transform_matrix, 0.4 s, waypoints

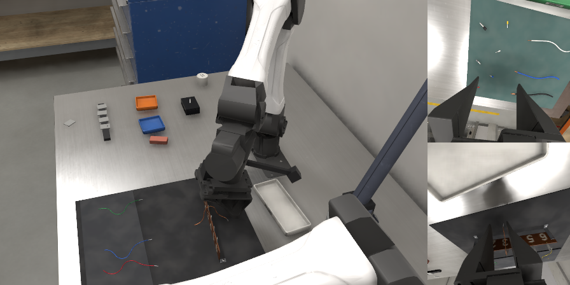R 206 -108 28, 24 -2 -97, 8 100 0, 30. L 397 296 105, -8 -3 -100, 0 100 -3, 75. Camera 433 492 697, -23 -76 -61, -96 29 0
right matrix: -0.967 0.077 0.244 0.206 0.074 0.997 -0.022 -0.108 -0.244 -0.003 -0.970 0.028; gripper: 0.030
left matrix: -0.997 0.001 -0.078 0.397 0.003 1.000 -0.025 0.296 0.078 -0.025 -0.997 0.105; gripper: 0.075

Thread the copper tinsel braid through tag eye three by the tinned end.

right matrix: -0.978 0.078 0.194 0.207 0.078 0.997 -0.011 -0.107 -0.195 0.005 -0.981 0.093
left matrix: -0.997 0.001 -0.078 0.397 0.003 1.000 -0.025 0.296 0.078 -0.026 -0.997 0.105
